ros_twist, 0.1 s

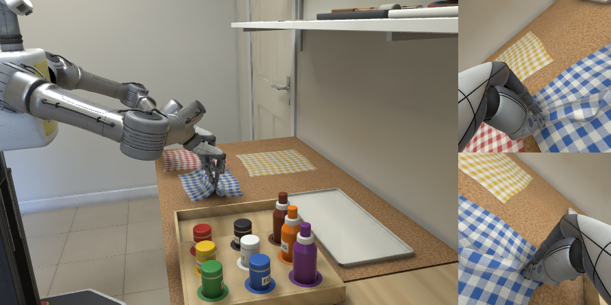R 627 -125 57, 3 -1 -100, 100 -6 3, 0, tips 17 44 135, 18 56 136, 7 49 68, -11 46 60. L 640 67 59, 2 0 -100, -100 6 -2, 0, tips 17 -42 134, 18 -57 135, 7 -48 68, -11 -46 60. Base. Camera 375 -1354 568, 23 92 -32, 97 -26 -4

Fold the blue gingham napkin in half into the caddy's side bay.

right_twist: {linear: {x: -0.002, y: -0.003, z: 0.042}, angular: {x: 0.00, y: 0.00, z: 0.00}}
right_gripper: {position: 0.000}
right_thumb: {thumb_x: 0.000, thumb_y: 0.000, thumb_z: 0.000}
right_index: {index_x: 0.000, index_y: 0.000, index_z: 0.000}
right_middle: {middle_x: 0.000, middle_y: 0.000, middle_z: 0.000}
right_ring: {ring_x: 0.000, ring_y: 0.000, ring_z: 0.000}
left_twist: {linear: {x: -0.007, y: 0.007, z: 0.047}, angular: {x: 0.00, y: 0.00, z: 0.00}}
left_gripper: {position: 0.000}
left_thumb: {thumb_x: 0.000, thumb_y: 0.000, thumb_z: 0.000}
left_index: {index_x: 0.000, index_y: 0.000, index_z: 0.000}
left_middle: {middle_x: 0.000, middle_y: 0.000, middle_z: 0.000}
left_ring: {ring_x: 0.000, ring_y: 0.000, ring_z: 0.000}
cmd_vel: {linear: {x: 0.000, y: 0.000}, angular: {z: 0.00}}
